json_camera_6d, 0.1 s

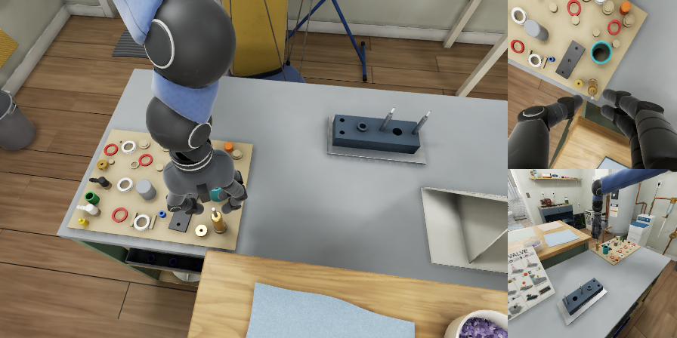R -84 69 587, 2 48 87, 96 -25 12, 32, tips 0 -28 177, 15 26 178, -15 26 178. Base. Camera 704, -2 -48 -88
{"arm": {"position": [-0.084, 0.069, 0.587], "rotation": [-0.274, -0.839, 0.471, 0.962, -0.248, 0.117], "gripper": 0.032, "thumb": [0.000, -0.028, 0.177], "index": [0.015, 0.026, 0.178], "middle": [-0.015, 0.026, 0.178]}, "base": [0.000, 0.000, 0.000]}

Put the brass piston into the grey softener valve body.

{"arm": {"position": [-0.083, 0.079, 0.606], "rotation": [-0.273, -0.839, 0.471, 0.962, -0.248, 0.116], "gripper": 0.032, "thumb": [0.000, -0.028, 0.177], "index": [0.015, 0.026, 0.178], "middle": [-0.015, 0.026, 0.178]}, "base": [0.000, 0.000, 0.000]}
